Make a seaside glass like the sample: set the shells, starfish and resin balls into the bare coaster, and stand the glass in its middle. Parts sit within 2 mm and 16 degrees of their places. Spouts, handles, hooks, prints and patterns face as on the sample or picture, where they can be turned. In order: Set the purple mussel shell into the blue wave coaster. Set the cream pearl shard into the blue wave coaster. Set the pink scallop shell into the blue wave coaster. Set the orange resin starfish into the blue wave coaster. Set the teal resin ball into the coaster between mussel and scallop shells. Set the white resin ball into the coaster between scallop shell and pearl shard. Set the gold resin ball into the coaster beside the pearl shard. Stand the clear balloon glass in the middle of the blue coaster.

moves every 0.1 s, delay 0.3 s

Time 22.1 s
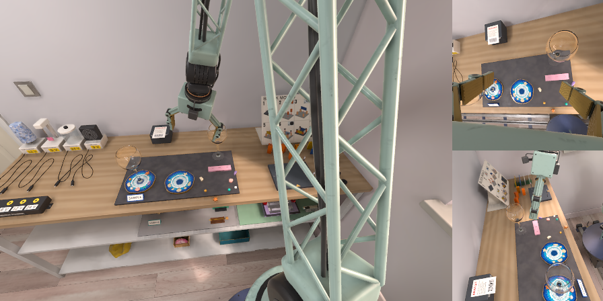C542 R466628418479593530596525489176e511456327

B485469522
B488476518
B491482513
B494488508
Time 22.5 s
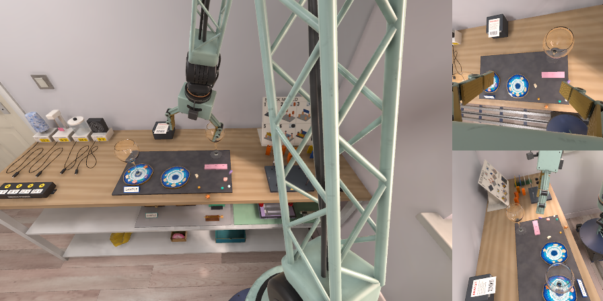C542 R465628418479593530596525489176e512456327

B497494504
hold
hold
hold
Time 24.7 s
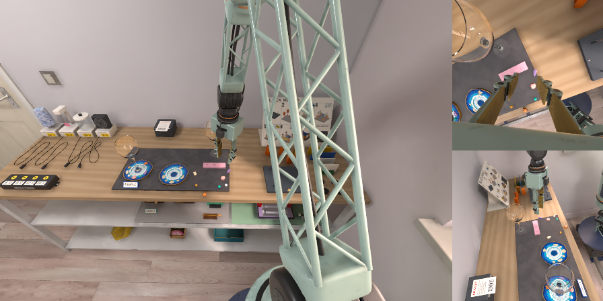C542 R501665420495599508582509443056e518477363

R501517500499501498500
R500511500499500499500
R500505500
hold
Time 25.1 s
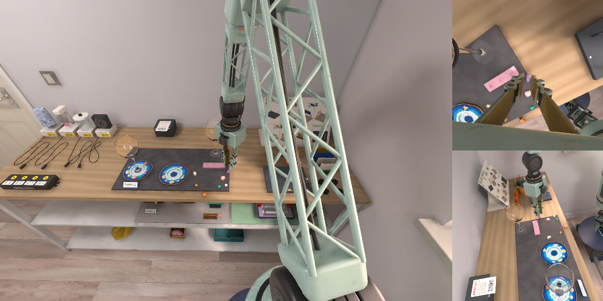C542 R506680420499600501576501435022e517487375

hold
hold
R499503500
R499507500501500500500
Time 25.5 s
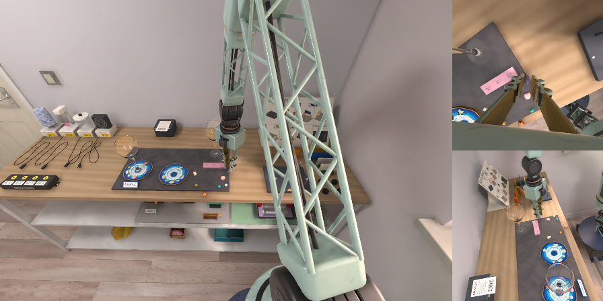C542 R507683420500600499576500435022e517489377

R499510500
R500510500
R500508500
R500505500
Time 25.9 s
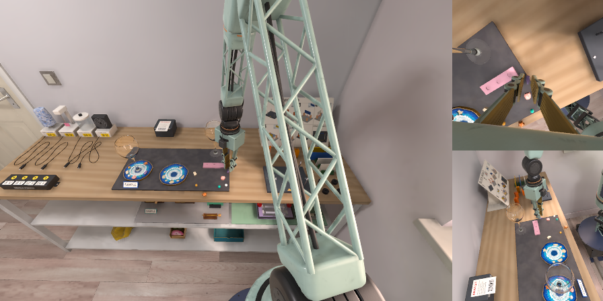C542 R506684420500600500576500435022e516490378

R500502500
hold
hold
R500499500500500500490
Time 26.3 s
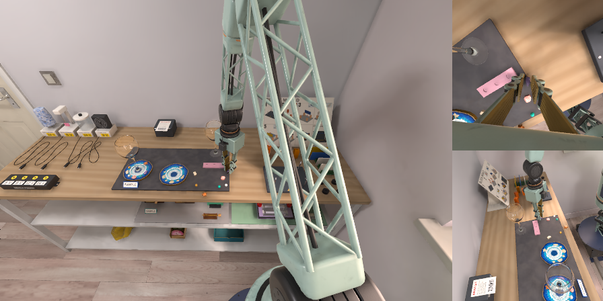C542 R506688420500600500576500435022e516492380

R500500500
hold
hold
hold
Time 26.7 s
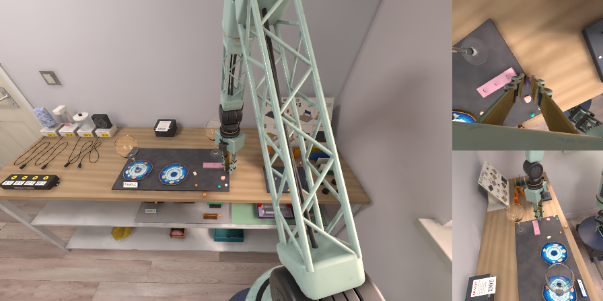C542 R506688420500600500576500435021e516493380

hold
R500495500
R499490500500502500500
R496487499500507500500
R491488498500513500500
R484489496500521500500
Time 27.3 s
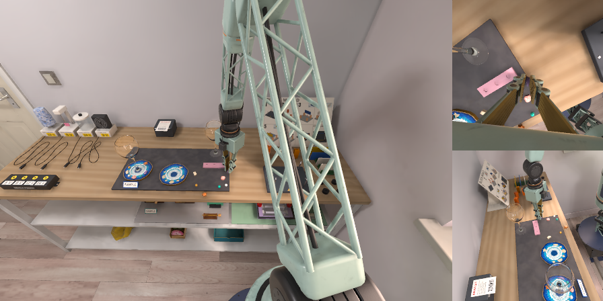C542 R506687420500600500576500435013e516492379

R479489495500529500500
R475491494499534500500
R474493494499536500500
R473495494500537500500
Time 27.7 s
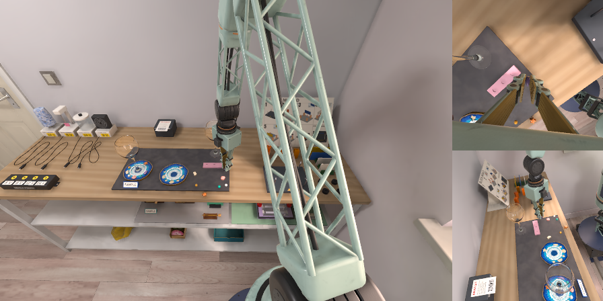C542 R501681419500600501558501419013e514488375

R472496493500537500500
R472497493500537501500
R472497494500537501500
R472498493500538501500
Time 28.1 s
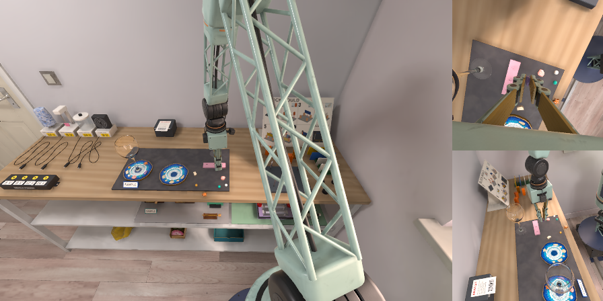C542 R490678417501600501509501400013e506486371

R471499493500537501500
R472499494500537501500
R471499494500537501500
R471500494500537501500
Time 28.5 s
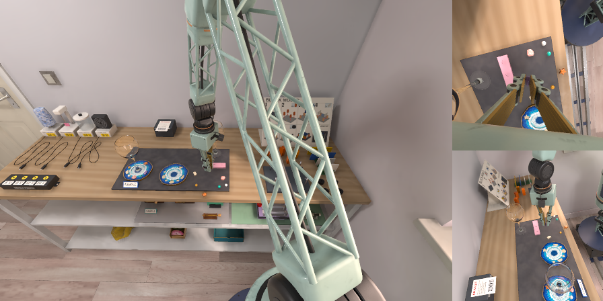C542 R478677414502600501455501411013e498486367

R471501494500537501500
R471502495500537502500
R471502495500537502500
R471504495500537501500
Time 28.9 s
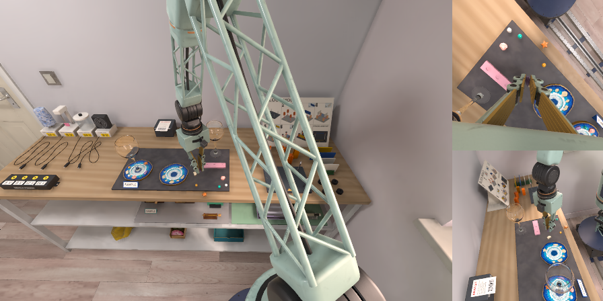C542 R466677411502600500415502447013e490487365

R471504495500536501500
R473506496500533501500
R478507496500529501500
R484509497500521501500
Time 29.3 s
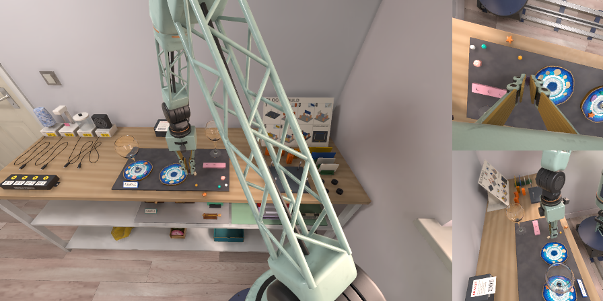C542 R454679409502600500400502499013e482489363

R490510499500513502500
R495509500500506502500
R498508500500502501500
R500505499
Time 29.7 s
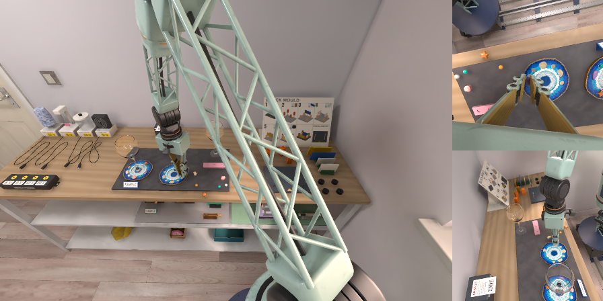C542 R445682408502600500407502536013e475492362

hold
R500500500
hold
hold
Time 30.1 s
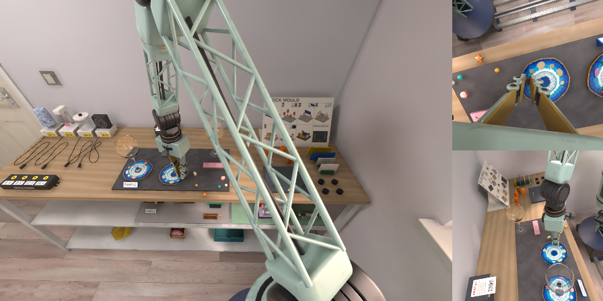C542 R445685408501600500408501539013e474495364

hold
R501501500
hold
R500502500
R500503500
R500504500
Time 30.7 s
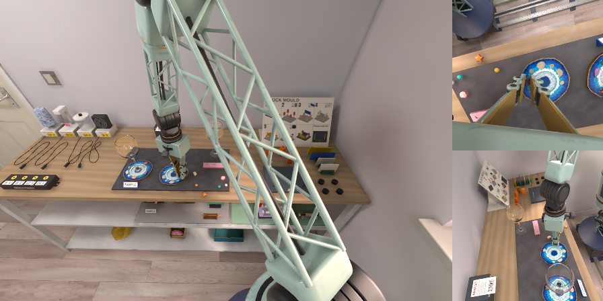C542 R444685408500600500408500539013e474495364

hold
R500501500
hold
hold
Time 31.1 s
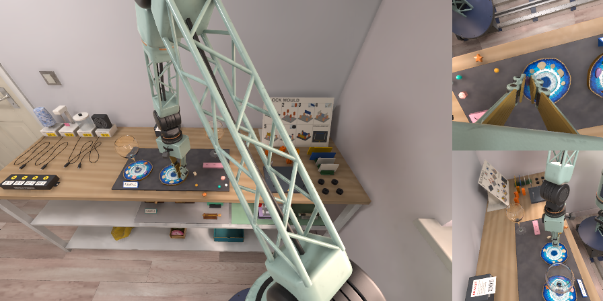C542 R445686408500600500408501539013e474496364

R500499500500500500505
hold
R500499500
R500499500
R500495500
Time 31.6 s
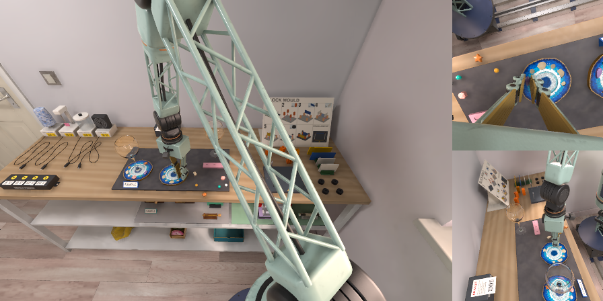C542 R445686408500600500408500539019e474496365

R501492500500501500518
R504490502500505500500
R509492504500510500500
R516493508500518500500
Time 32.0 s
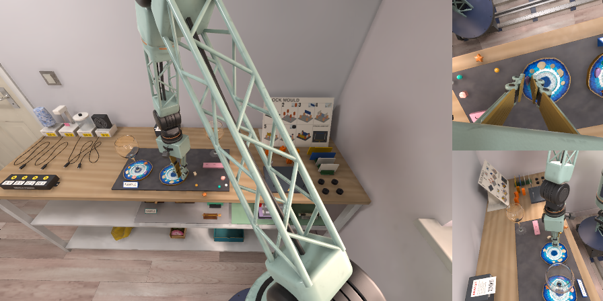C542 R445685408500600500408500539021e474495364

R522495510500524500500
R524497511500526500500
R522500510500525500500
R518503509501520500500
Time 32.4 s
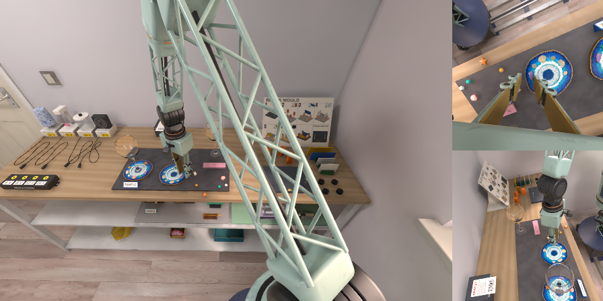C542 R450681410500600500417500556036e478492364

R514506506501515500500
R508506503500508499500
R503506501500503499500
hold
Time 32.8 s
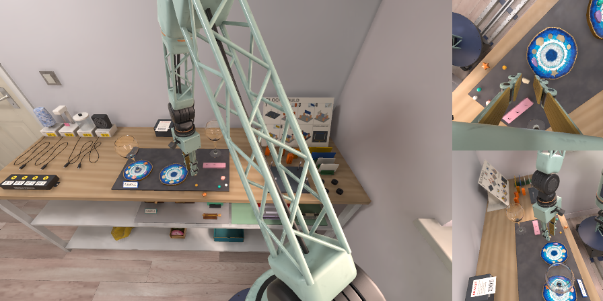C542 R458682414499600500440499580036e484492367

hold
R500500500
hold
R500501500500500500497
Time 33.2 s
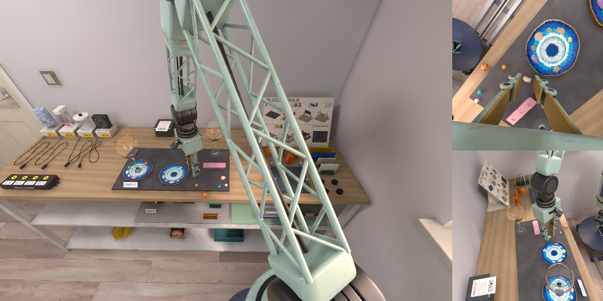C542 R460684415500600500445500583036e485493369

R500502500
R500505500
R500508500
R500509500
R500507500
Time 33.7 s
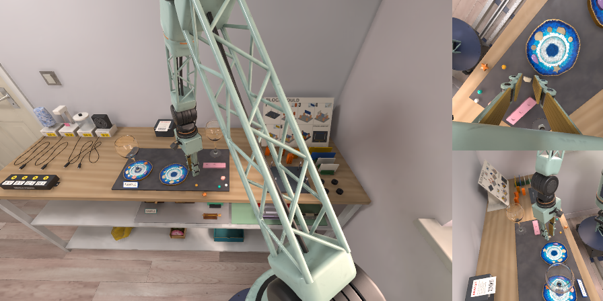C542 R460684415500600500445500583033e485493369

hold
R500501500
R500500500500500500489
hold
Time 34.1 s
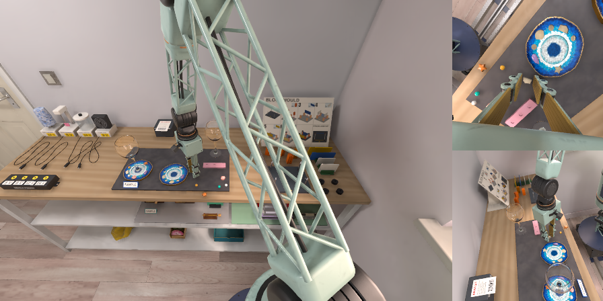C542 R460687415500600500445500583033e484496371

hold
hold
hold
hold
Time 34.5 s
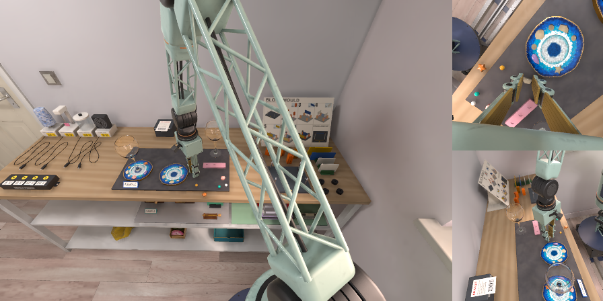C542 R460688415500600500445500583024e484496371

R500495500
R499491500500499500500
R497489499500494500500
R494491498500487500500
R490492498500478500500
R487492497500471500500
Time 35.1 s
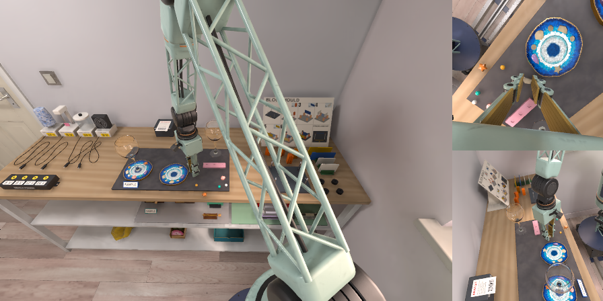C542 R459685415500600500444500583024e484494370

R485493497500466500500
R485494496500464500500
R484495497500463500500
R484496497500463500500
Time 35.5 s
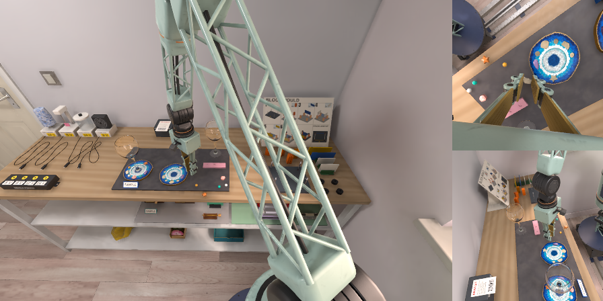C542 R456682414500600500422500563024e483492367

R484497498499463500500
R485498497499464500500
R485499497500464500500
R485498498500463501500
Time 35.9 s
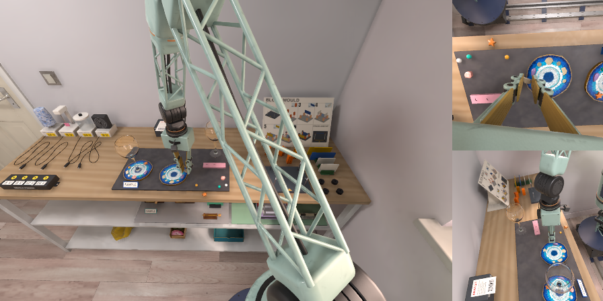C542 R449680412500600501401500514024e479492364

R484498498500463501500
R484499498500463501500
R484499497500463500500
R485500499500464500500
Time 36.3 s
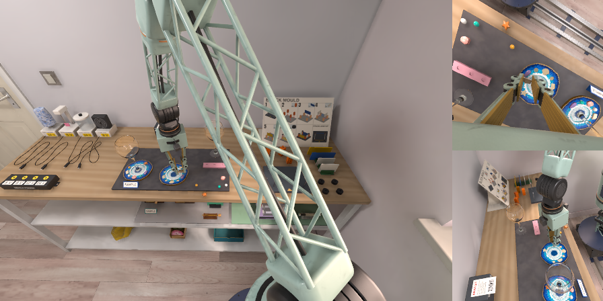C542 R443679411500600500408500460024e476492362

R484501499500464501500
R484501499500463501500
R484501499500463501500
R484502499500463500500
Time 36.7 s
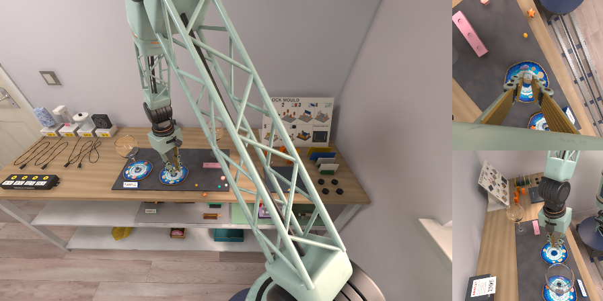C542 R436678410501600500442500419024e472493360

R484503499501463500500
R483504499501464501500
R485503500500466501500
R487504500500471501500
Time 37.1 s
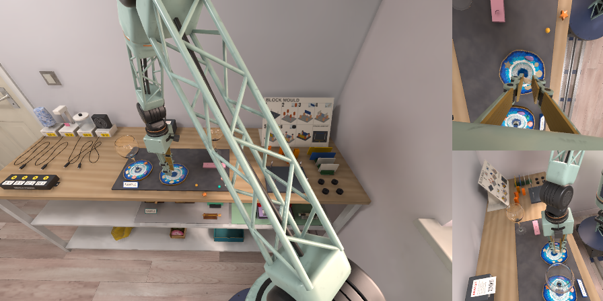C542 R429679410500600500493500400024e468495360

R490507500500479501500
R493508499500486500500
R497508500500493500500
R499507500
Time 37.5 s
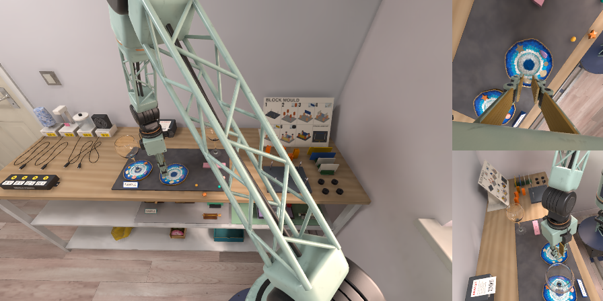C542 R423680410500600500537500407024e464497359

R500504500
R500502500
hold
hold
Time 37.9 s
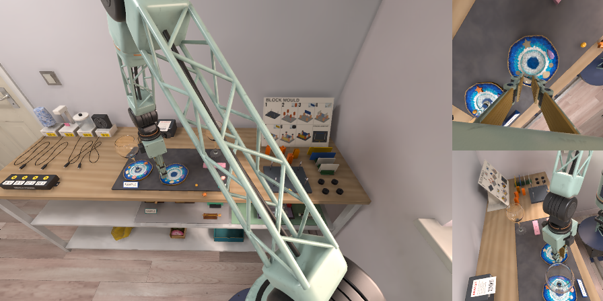C542 R421684410500600500553500415024e462500360

hold
R500501500500499500500
R500503500
R500504500
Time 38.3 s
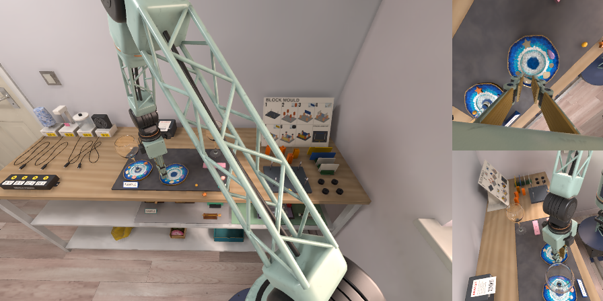C542 R421684410500600500553500415024e462500361

R500503500
R500502500
hold
hold
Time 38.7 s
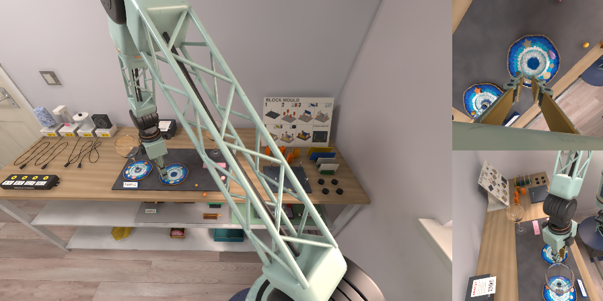C542 R421685410500600500554500416024e461501361

hold
R500500500500500500506
hold
hold
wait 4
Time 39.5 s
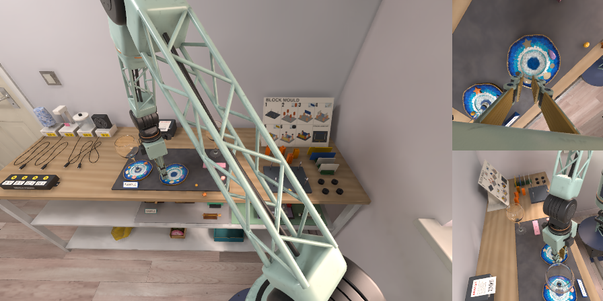C542 R421686410500600500554500416024e461501361

hold
R500497500
R501491499501500500500
R506486499503501500503
R516484498506502499500
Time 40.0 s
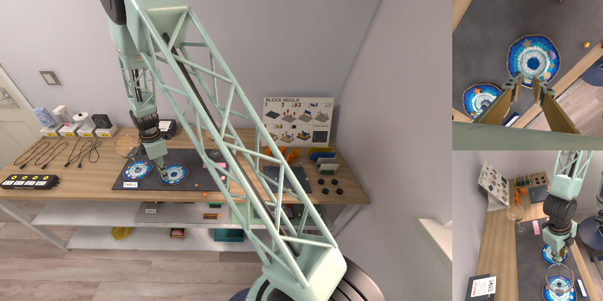C542 R421686410500600500554500416030e461501361

R528486498508504499500
R536488497509506500500
R541491498509507501500
R540493498507507503500
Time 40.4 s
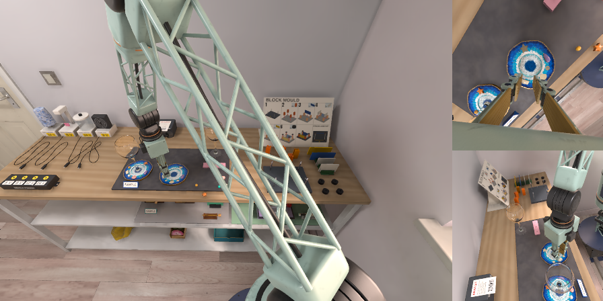C542 R426680409500600506552505415033e464496358

R539496499505507504500
R540497499503508505500
R547497499501512508500
R554497499499515512500
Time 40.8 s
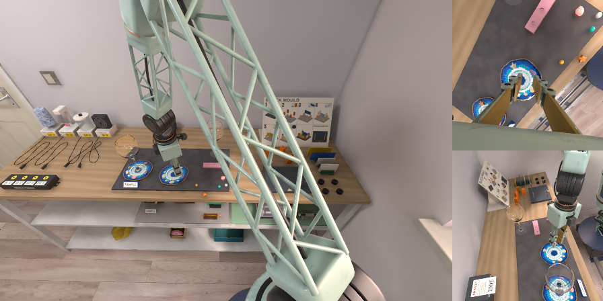C542 R440677408498599517544516412033e473487354

R555500499498516513500
R551503498496516513500
R546504498494515513500
R543505499493515513500
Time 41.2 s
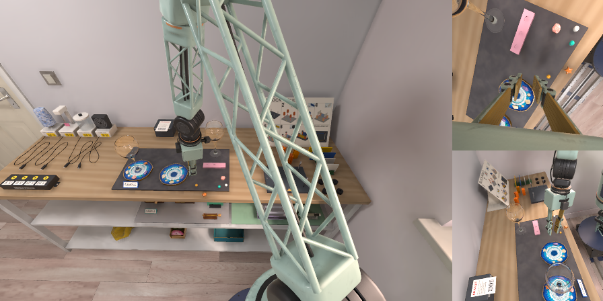C542 R462675408486597521523524406033e488481357

R540506499492515513500
R538507500491514513500
R536508499490513512500
R529510500491511510500
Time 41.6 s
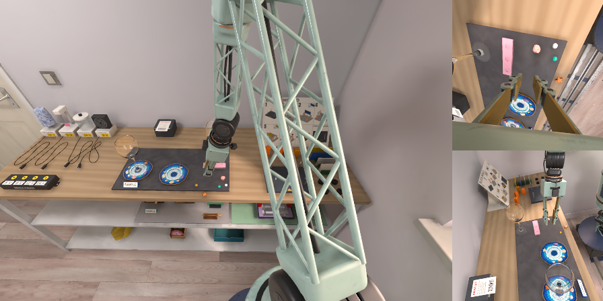C542 R481676408471594518497518402033e510481366

R520511500493508506500
R510510500495504503500
R503508500
hold
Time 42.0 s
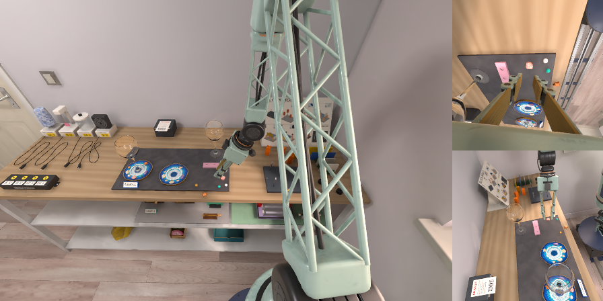C542 R495680408458590513477504403033e530486376

hold
R500500500
hold
R500501500
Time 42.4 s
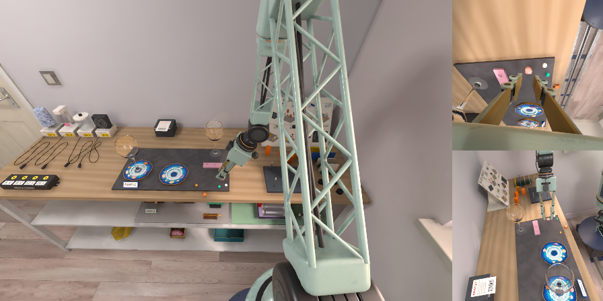C542 R497682407457589511475500403033e535490380

R500504500
R499507501
R499508501
R500508500
R500505500
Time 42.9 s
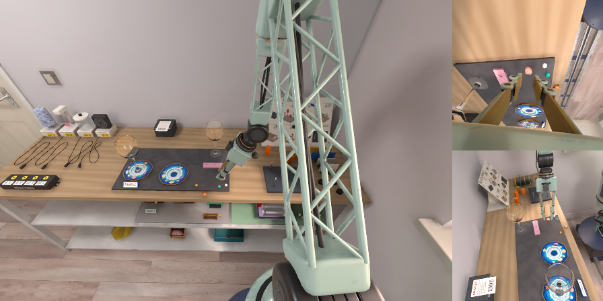C542 R497683408457590511475500403033e534490381

R500503500
R500501500
hold
hold
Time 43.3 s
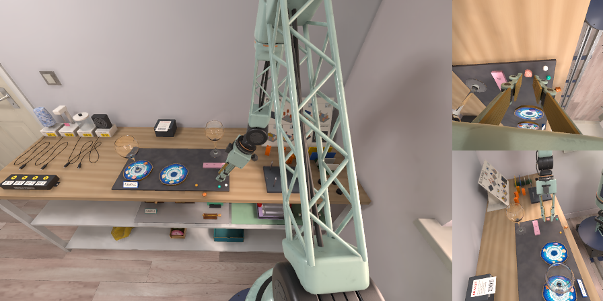C542 R496686408457590511475500403033e534493383

R500500500500501500486
R500500500
R500500500500500500500
hold
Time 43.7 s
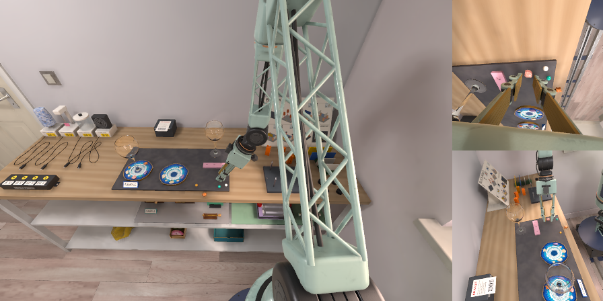C542 R496687408457590511475500403033e534494384

R500500500
hold
hold
R500494500
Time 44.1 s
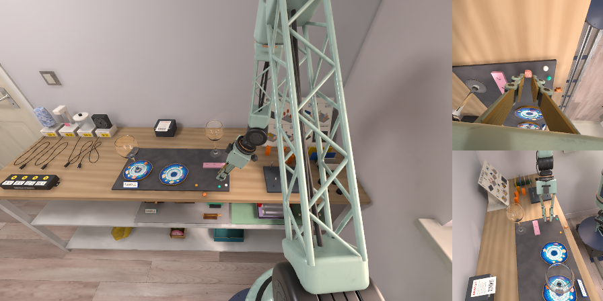C542 R496687408457590511475500403021e534494384

R498489500
R491485499500503500500
R481485498500506500500
R468486496500509500500
R459488496500511500500
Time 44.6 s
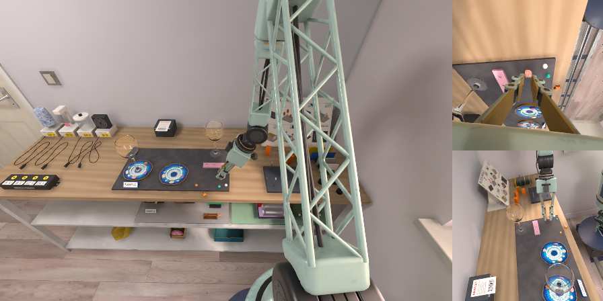C542 R496684408457590511475500403021e533492382

R452491496500513500500
R449492495500514500500
R448494495500514501500
R449497495501514501500
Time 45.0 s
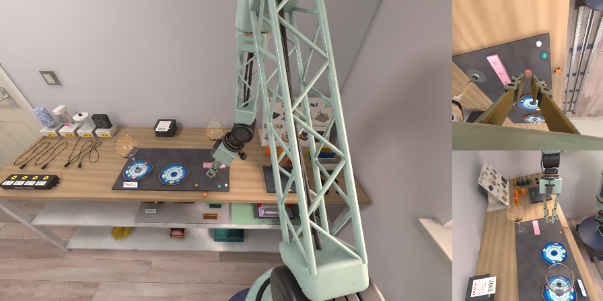C542 R484679407459590516463500407021e522486375

R449500495501515501500
R449501494501515501500
R452502495500513501500
R456504496500512501500
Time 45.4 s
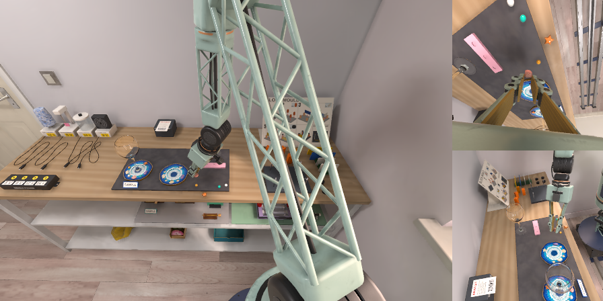C542 R460676404464590525442500419021e501484366

R462505497501511501500
R468507497501509501500
R477510498501506501500
R485512499500504500500
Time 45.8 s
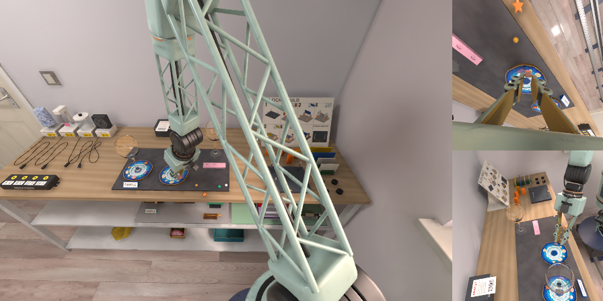C542 R442677403469590531429500430021e481485357

R492511500
R498508500
R501505500500500501500
hold
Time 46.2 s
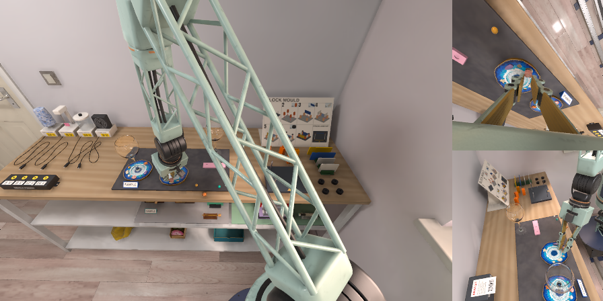C542 R431682402473590535421500438021e469489354

hold
hold
R500501501500499500500
R500502501
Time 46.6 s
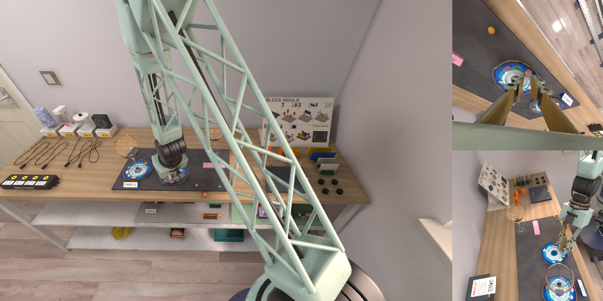C542 R431684402473590535421500439021e468491355

R500503500
R500503500
hold
hold
hold
